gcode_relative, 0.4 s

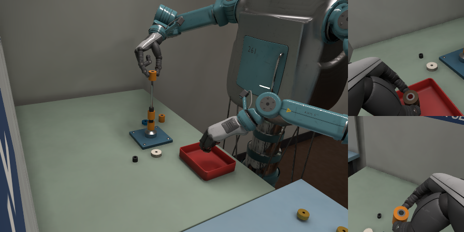R 492 -127 247, 0 50 -87, 100 1 0, 11, tips 14 29 124, 16 64 125, 6 45 63. L 405 97 70, 1 -50 -87, -100 -1 0, 11, tips 16 -28 124, 16 -63 125, 7 -45 62. Base. Camera 892 663 514, -48 -76 -43, -86 51 6

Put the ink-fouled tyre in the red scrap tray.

T1 G91 G1 X0.0 Y0.0 Z-0.5 A0.0 B0.0 C0.0 S0.0
T2 G91 G1 X-0.1 Y0.4 Z-4.4 A0.0 B0.0 C0.0 S0.0
